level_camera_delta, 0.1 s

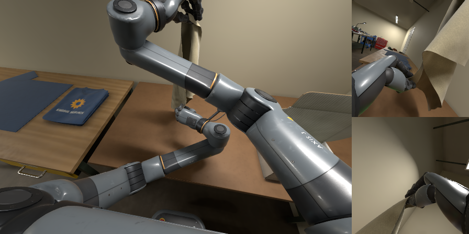R 49 93 492, 67 53 51, 32 -84 44, 0, tips 16 41 124, 24 52 125, 6 50 126, -13 48 121. L 33 428 439, -16 38 91, 96 29 5, 0, tips 17 -38 125, 24 -52 125, 6 -50 125, -13 -48 121. Base. Head 9 49. Camera 626, 0 75 66, 100 0 0

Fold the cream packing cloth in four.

R500500500t503520493i499489496m500492496r500500500 L500500500500500500501t502479492i499513495m500506497r500500500 B500500500
